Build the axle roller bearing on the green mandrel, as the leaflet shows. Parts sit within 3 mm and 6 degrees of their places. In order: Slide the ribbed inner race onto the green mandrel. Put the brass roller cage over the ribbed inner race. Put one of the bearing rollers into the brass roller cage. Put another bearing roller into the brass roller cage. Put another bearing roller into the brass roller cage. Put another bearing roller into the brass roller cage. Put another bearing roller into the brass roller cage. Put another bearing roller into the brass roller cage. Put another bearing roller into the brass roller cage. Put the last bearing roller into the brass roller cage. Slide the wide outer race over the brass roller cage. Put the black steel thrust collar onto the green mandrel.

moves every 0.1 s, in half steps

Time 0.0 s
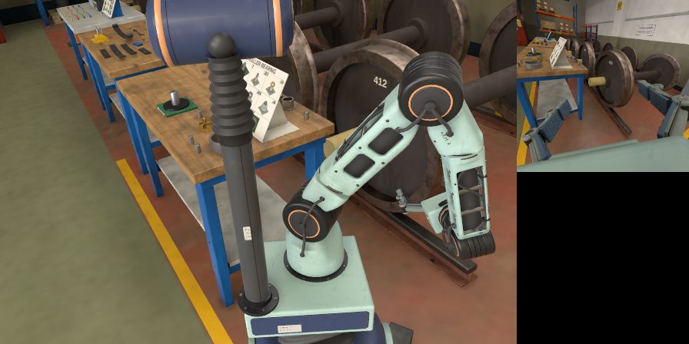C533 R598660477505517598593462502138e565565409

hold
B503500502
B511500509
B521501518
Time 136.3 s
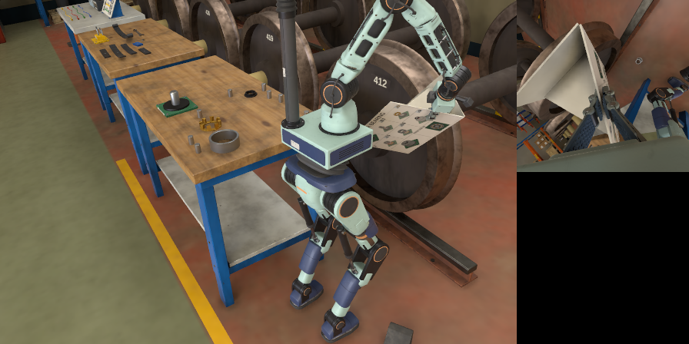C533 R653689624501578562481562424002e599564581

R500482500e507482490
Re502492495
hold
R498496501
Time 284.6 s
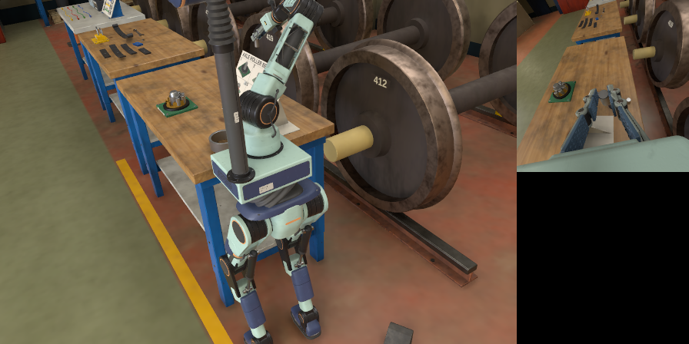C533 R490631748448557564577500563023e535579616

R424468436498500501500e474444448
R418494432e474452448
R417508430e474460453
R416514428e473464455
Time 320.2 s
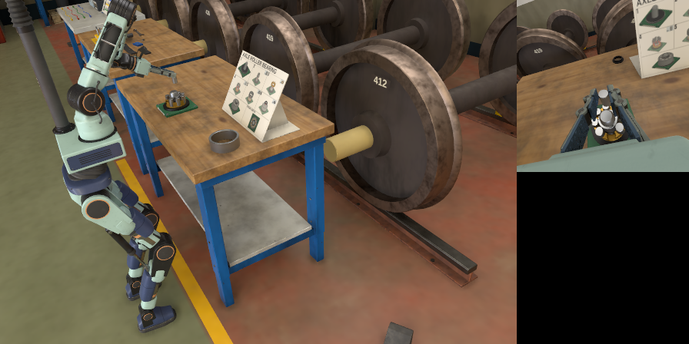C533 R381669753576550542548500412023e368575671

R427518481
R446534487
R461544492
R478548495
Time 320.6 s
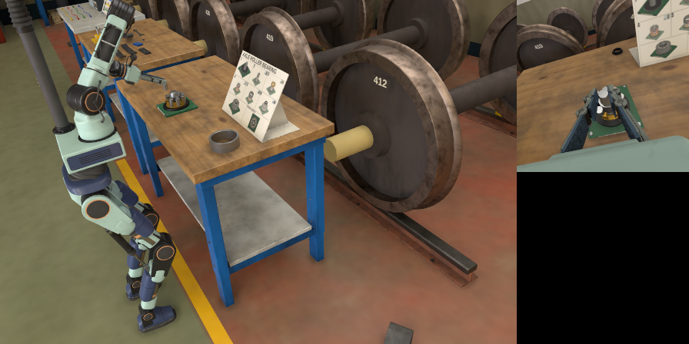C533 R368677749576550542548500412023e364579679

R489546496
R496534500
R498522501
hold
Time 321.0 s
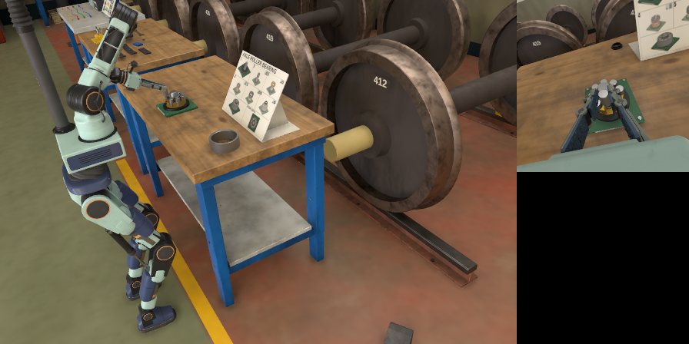C533 R367684749576550542548500412023e364584685

hold
hold
hold
hold
R500502500
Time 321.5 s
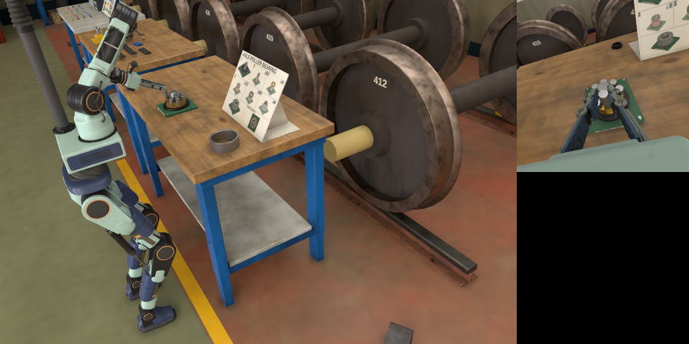C533 R367684749576550542548500412023e364584685

R500508500
R500510500
R500510500
R500510500
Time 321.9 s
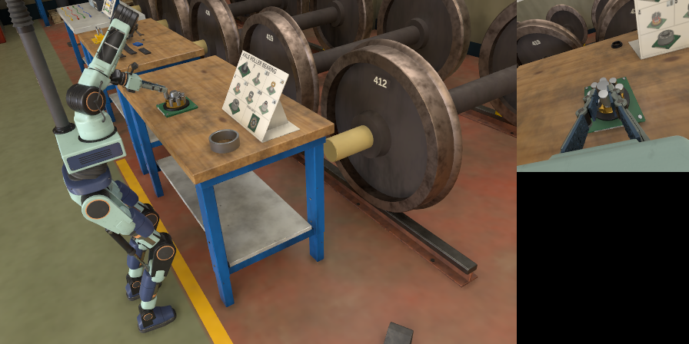C533 R367686749576550542548500412023e364586686

R500512500
R500512500
R500510500
R500510500
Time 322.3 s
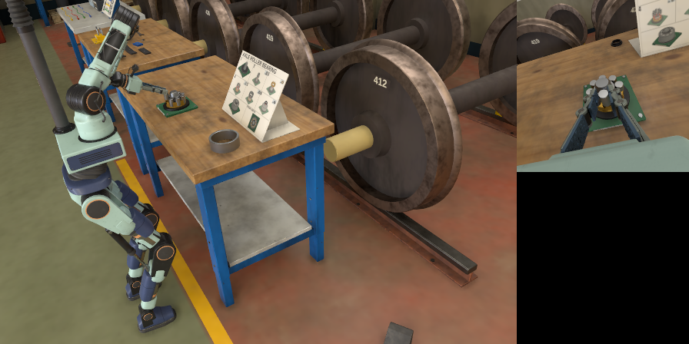C533 R367688749576550542548500412023e364588687

R500510500e507512506
R500510500
R500510500
R499510498
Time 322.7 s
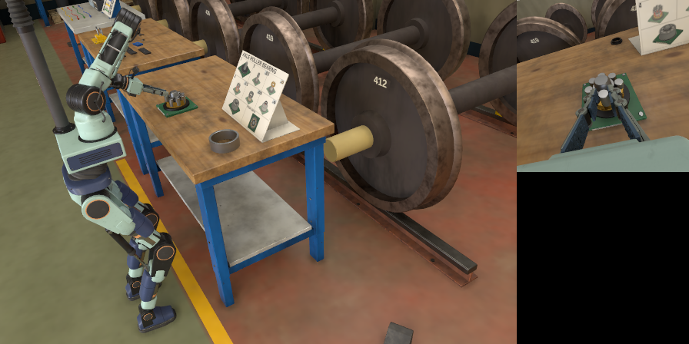C533 R367691749576550542548500412023e365590689

R499512498
R500512500
R500510500
R500508500
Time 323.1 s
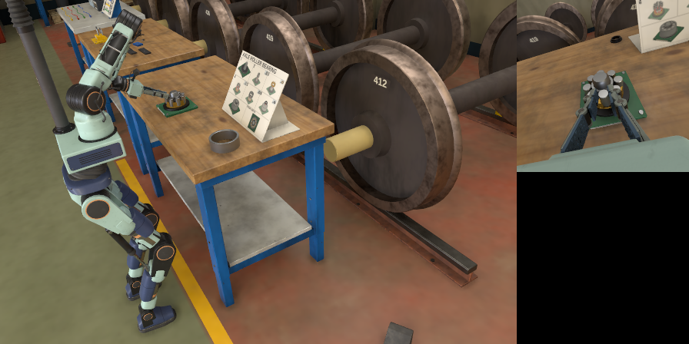C533 R367693749576550542548500412023e365592690

hold
R500502500
hold
hold
R500500500500500500510
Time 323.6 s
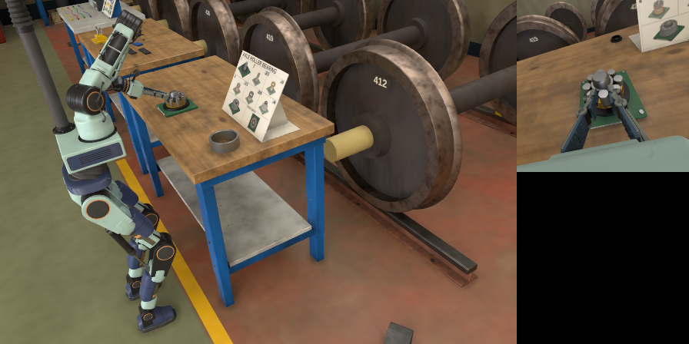C533 R367694749576550542548500412023e365593691

R500500500500500500507
hold
hold
R500496500
R500478500
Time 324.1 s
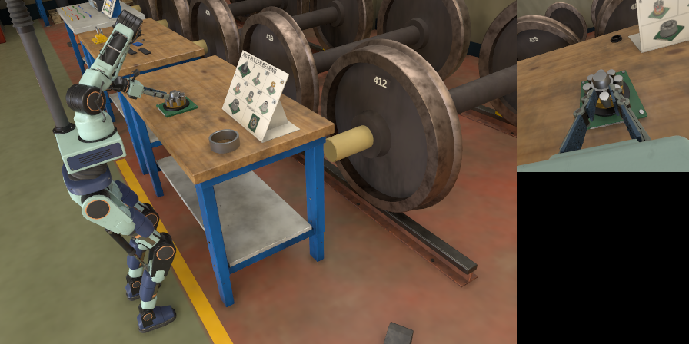C533 R367694749576550542548500412030e365592691

R503456497
R512430492500498500500
R528418485498496501540
R555430470498494501540
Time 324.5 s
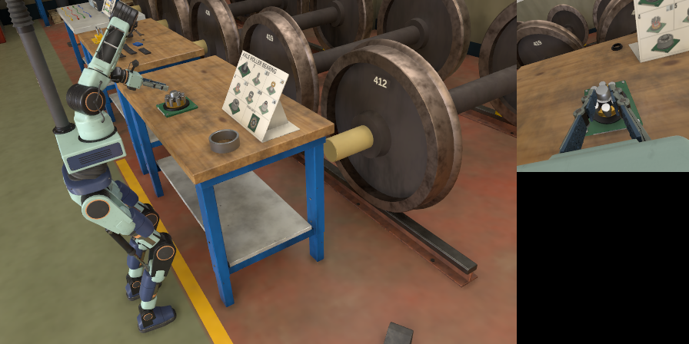C533 R370680747575550543550500413031e365580680

R578452460499494503540e527438400
R591480454499492503540
R596498449499492503540
R596508449497492503540
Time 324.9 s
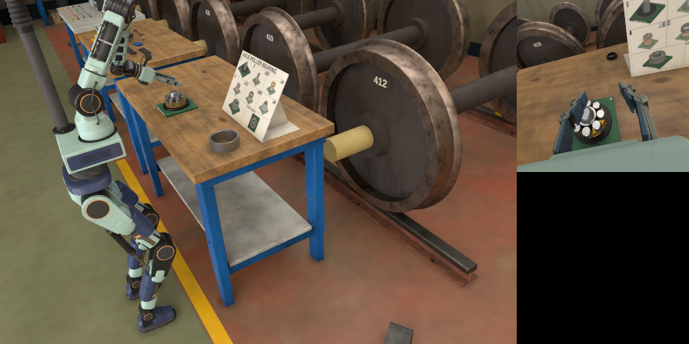C533 R389674738571552547555500416080e371569659

R596514449496492502540
R596516449498492501540
R596514449499490503530
R594514446497490503500
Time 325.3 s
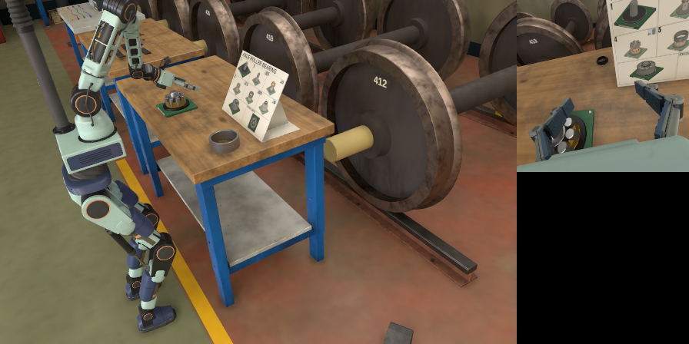C533 R408677728568554550560500420129e376566643

R591516445497492503500
R590518441497492503500
R586518434497492503500
R578518427499492503500
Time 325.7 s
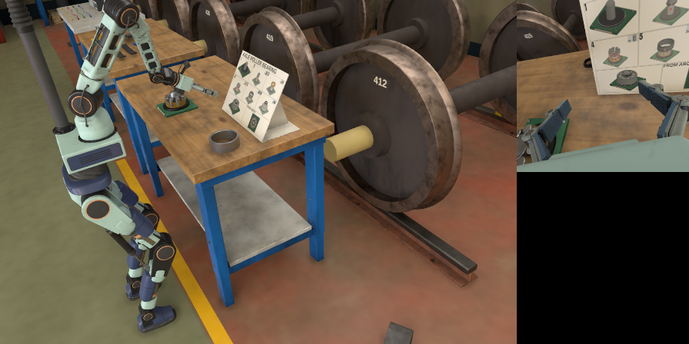C533 R431681714562558554566500425138e382567628

R572520421499490503500
R564522413496490502500
R555522409496490502500
R542520406499490503500
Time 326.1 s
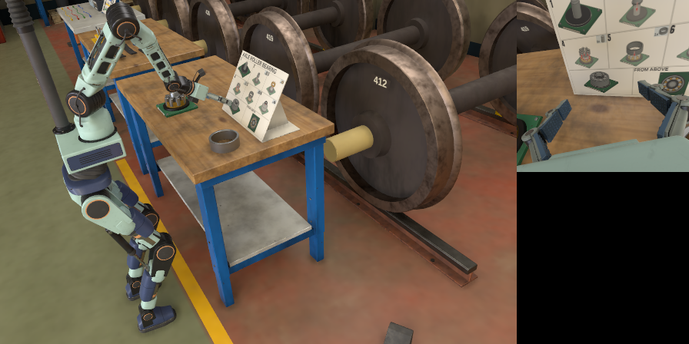C533 R445686696556560557571500430138e386572607

R533522399499492503500
R520522396496492502500
R511522396496492502500
R502522394499492503500
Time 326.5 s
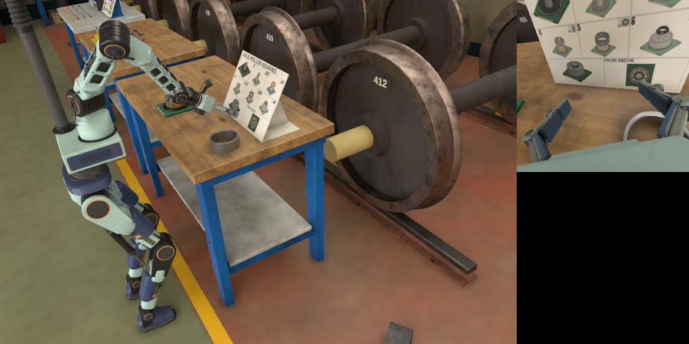C533 R450691673551562559576500435138e383581582

R493522393499492503500
R484522393498494501500
R480520404498494501500
R481516421
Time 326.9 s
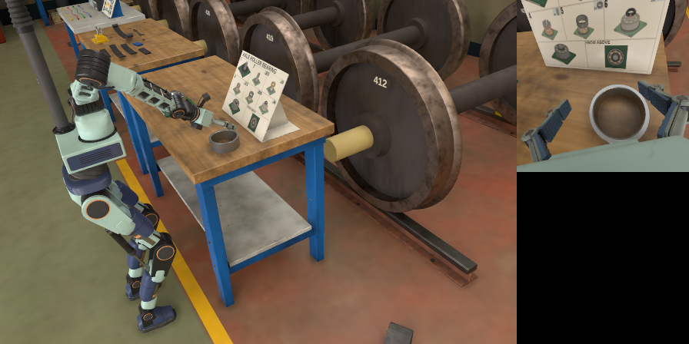C533 R447695650547563561579500439138e370593557

R485512439499498503500
R489508461499498503500
R493504481
R497502493
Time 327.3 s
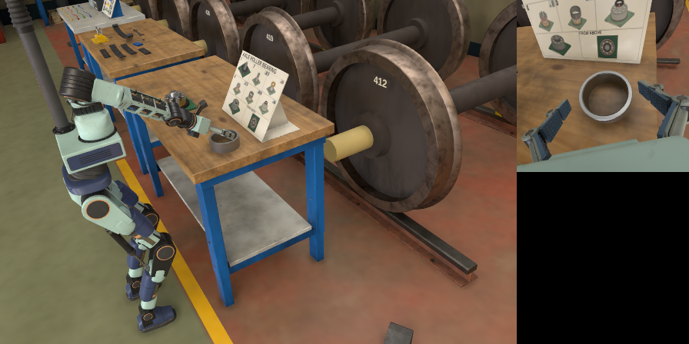C533 R445697640546564562580500440138e361600549

hold
hold
hold
hold
R505512506
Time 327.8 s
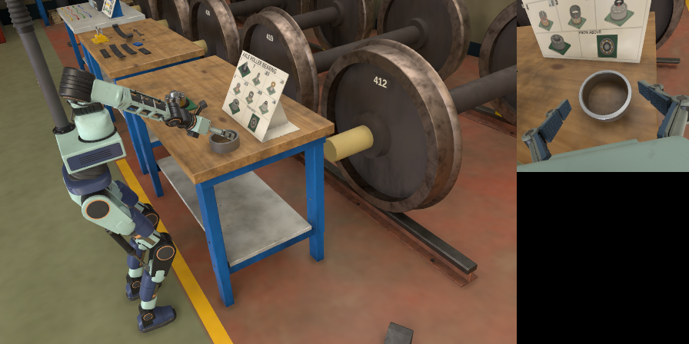C533 R445697640546564562580500440138e361600549

R511526515
R518536520
R518540520
R515538519
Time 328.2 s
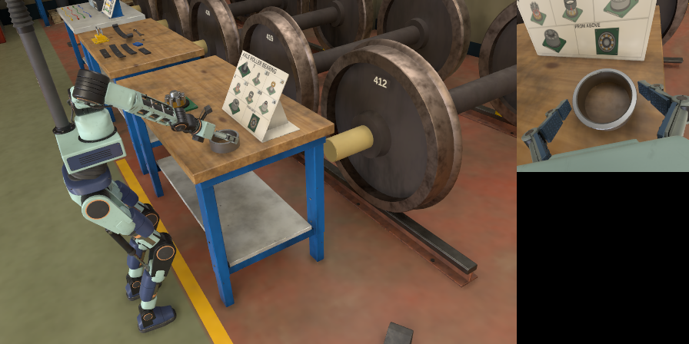C533 R448706644545564562580501440138e370603551

R515532517
R510520513
R503512507
R502506504
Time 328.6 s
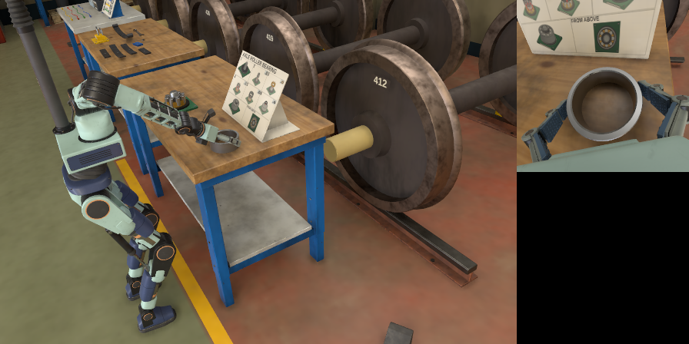C533 R450710647545564562580500440138e376606554

hold
hold
R499500498500500500460
R500500500500500500460
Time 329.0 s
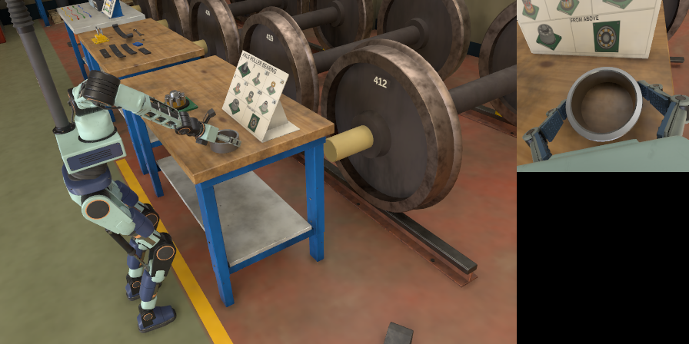C533 R450710647546564562580500440133e376606554

R500500500500500500460
R500500500500500500460
R500500500500498500490
R500500500500498500490
R500500500500500500490
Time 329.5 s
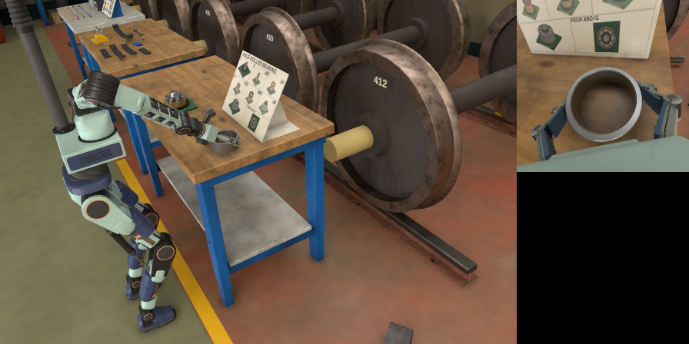C533 R450710647546564562580500440126e376606554

hold
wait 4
R500482500
R499460503
R501424506
